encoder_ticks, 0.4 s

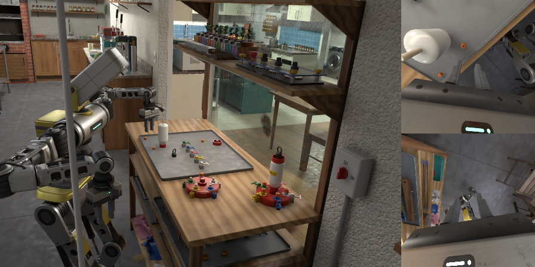R joints 101 93 -97 130 -88 93 -113, 297 -362 101, 0 0 -100, -50 -87 0, 37. L joints 91 119 -80 129 -83 99 -19, 206 459 131, 0 -1 -100, -49 -87 1, 30. Torso joints 420. Base. Camera 736 -1314 796, -12 93 -35, 99 15 5
3199,3101,943,3526,1049,3111,766,37,3089,3402,1133,3515,1100,3173,1837,30,420,0,0,2048

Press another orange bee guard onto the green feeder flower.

3199,3101,943,3526,1049,3111,767,37,3074,3499,1050,3334,1035,3102,1775,30,420,0,0,2048
